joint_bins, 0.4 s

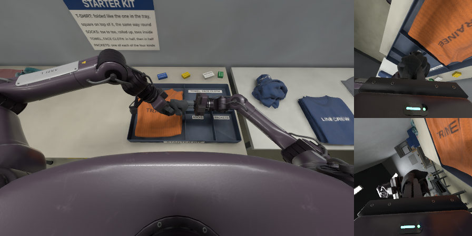R joints 23 42 -44 89 -47 45 -44, 445 -22 216, -1 100 4, -41 3 -91, 3. L joints 80 49 -86 121 -61 0 102, 405 34 241, 5 -50 -86, 85 47 -22, 10. Torso joints 843. Base. Head 0 63. Camera 119 0 713, 45 0 -89, 0 -100 0

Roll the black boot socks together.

116 124 144 133 120 119 181 5 128 128 128 128 128 128 128 18 128 128 128 128 128 128
